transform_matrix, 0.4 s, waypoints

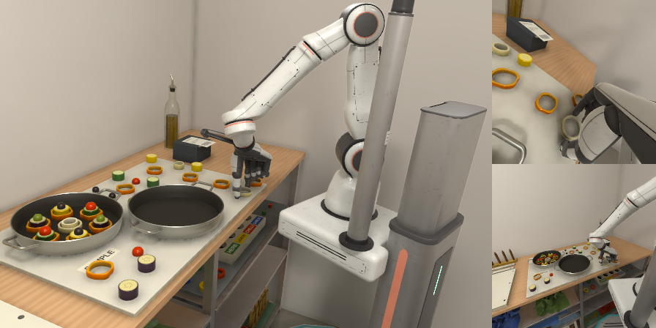R 380 138 33, 1 0 -100, 39 -92 0, 41, tips 22 24 176, 21 110 178, 9 62 105, -14 57 94, -30 56 84. Base. Camera -501 1053 599, 65 -68 -35, -70 -71 8
matrix: 0.921 0.390 0.007 0.380 0.390 -0.921 0.000 0.138 0.007 0.003 -1.000 0.033; gripper: 0.041; thumb: 0.022 0.024 0.176; index: 0.021 0.110 0.178; middle: 0.009 0.062 0.105; ring: -0.014 0.057 0.094; little: -0.030 0.056 0.084
base: 0.000 0.000 0.000

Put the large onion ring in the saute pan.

matrix: 0.921 0.391 0.003 0.378 0.391 -0.921 0.002 0.134 0.003 0.000 -1.000 0.033; gripper: 0.026; thumb: 0.022 0.032 0.177; index: 0.021 0.097 0.178
